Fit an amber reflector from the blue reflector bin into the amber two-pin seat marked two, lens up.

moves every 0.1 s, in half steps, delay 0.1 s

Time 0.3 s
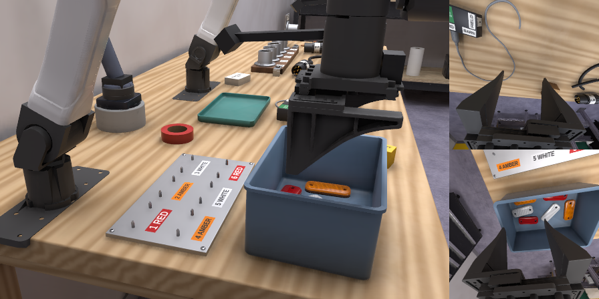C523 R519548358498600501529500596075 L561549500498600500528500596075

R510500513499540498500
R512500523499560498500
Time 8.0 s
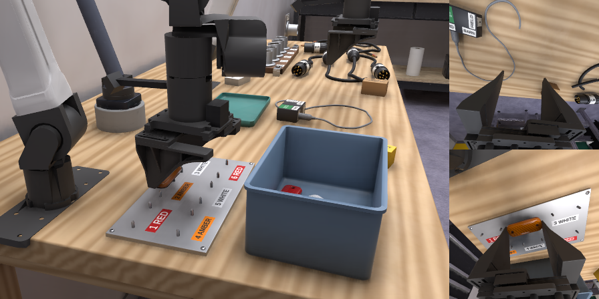C523 R477568386497600506539496592064 L561549500498600500528500596075

R499508503
hold
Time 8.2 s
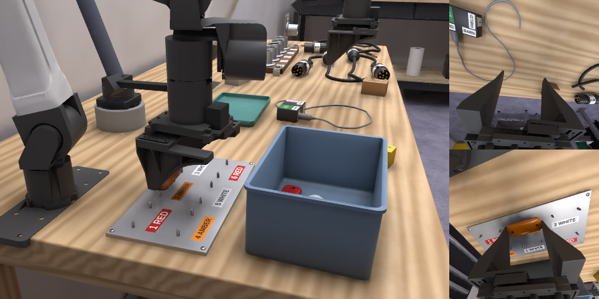C523 R477568387497600506538496592064 L561549500498600500528500596075

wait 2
R499504503
R498508504501502502500
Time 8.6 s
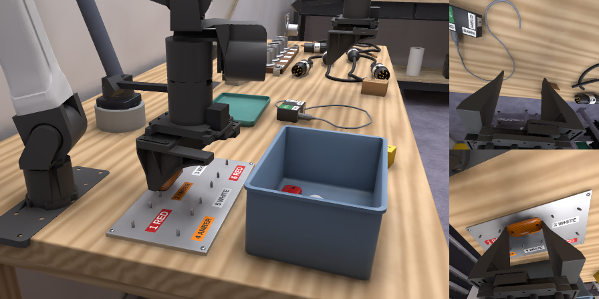C523 R477569387497600506538496592064 L561549500498600500528500596075

R498512504
R499514503
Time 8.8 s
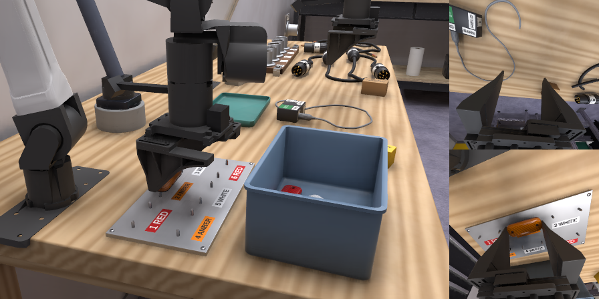C523 R477569387496600506539496592064 L561549500498600500528500596075

R501516502
R499518503
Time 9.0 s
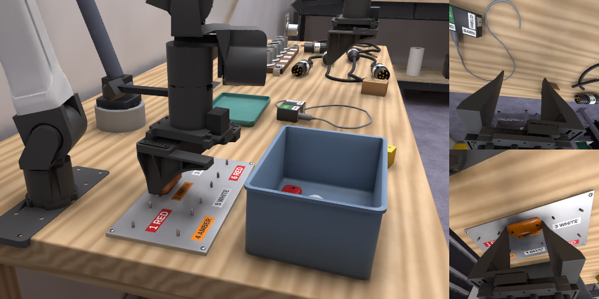C523 R477570387497600506539496592064 L561549500498600500528500596075

R498518504
R498518501
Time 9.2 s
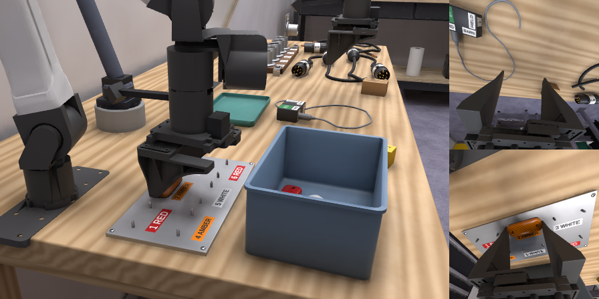C523 R477572387496600506539496592064 L561549500498600500528500596075

hold
hold
R498514504500498500511
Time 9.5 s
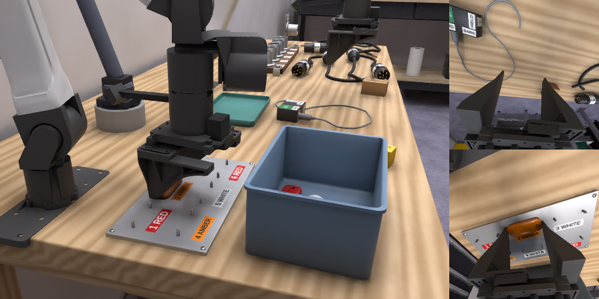C523 R477572387497600506539496592064 L561549500498600500528500596075

hold
hold
